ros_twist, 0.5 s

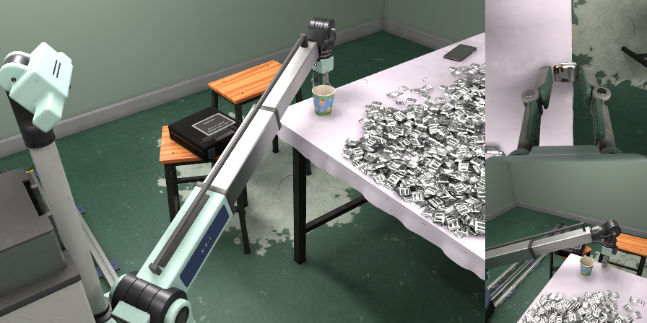R 919 451 696, 0 0 -100, 0 100 0, 34. Base. Camera -144 -820 1542, 41 72 -57, 84 -53 -6

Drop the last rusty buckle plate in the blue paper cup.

twist: {linear: {x: 0.000, y: 0.001, z: 0.012}, angular: {x: -0.01, y: -0.01, z: -0.03}}
gripper: {position: 0.044}
cmd_vel: {linear: {x: 0.000, y: 0.000}, angular: {z: 0.000}}
